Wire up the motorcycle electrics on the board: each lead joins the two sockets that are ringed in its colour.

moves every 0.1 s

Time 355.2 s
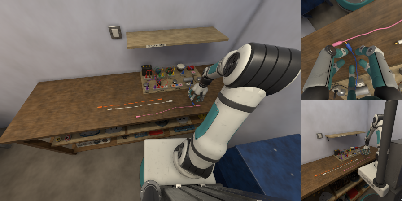C555 R590663370499600502461497592041t500471647i528491646m517523647r483523647l473491647e561537295

Rt500492500i496501500m497496500r503496500l505502500
hold
Ri496502500m497496500r503496500
Ri496501500m498497500r502497500l503501500
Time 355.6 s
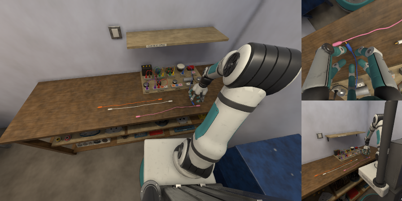C555 R590663370499600502461498592041t500465647i525492647m515520647r485520647l476492647e561537295

Ri497501500
hold
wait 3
Ri496501500l504501500
hold
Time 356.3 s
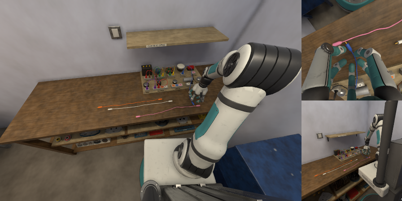C555 R590663370499600502461498592038t500463647i521493647m513518647r487518647l479493647e561537295

hold
Ri498501500
hold
hold
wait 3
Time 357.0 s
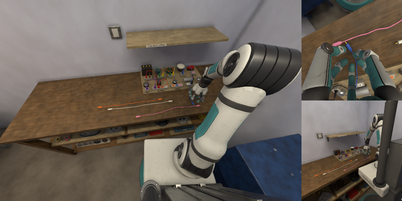C555 R590663370499600502461498592038t500463647i517494647m513518647r487518647l482494647e561537295

R501505499500503500500
R502512500500505500500
R502516500501506500500
R502516500501507500500
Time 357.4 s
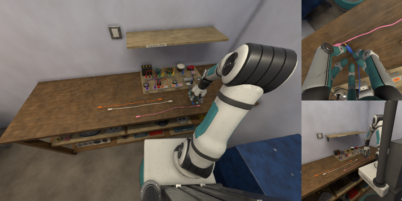C555 R590668371499600503468497595038t500463647i517494647m513518647r487518647l482494647e562538297

R502516499500505500500
R501514499
R500511499500501500500
R500508499
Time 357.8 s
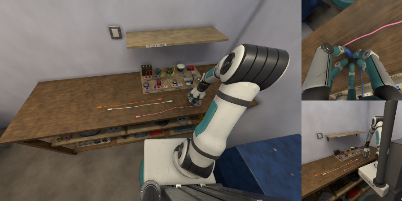C555 R591674371499600502472497596038t500463647i517494647m513518647r487518647l482494647e564541301

R500506499
R500505499
R500504499
R500503499
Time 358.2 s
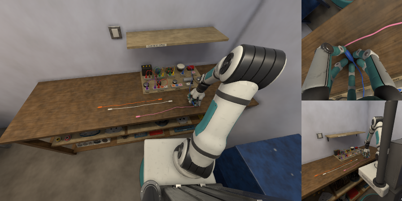C555 R591677371499600502472498596038t500463647i517494647m513518647r487518647l482494647e565542302

Rt500501500
Rt500501500
Rt500501500
Rt500501500
